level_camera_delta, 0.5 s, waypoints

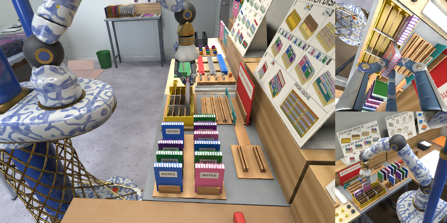R 62 366 779, 4 100 -1, 100 -4 -9, 19, tips 0 -14 148, 16 11 147, -16 11 147. Base. Camera 507, -3 55 83, 100 6 0

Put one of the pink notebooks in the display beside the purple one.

R500542499500500500485t500516492i495489496m505489496 B500500500
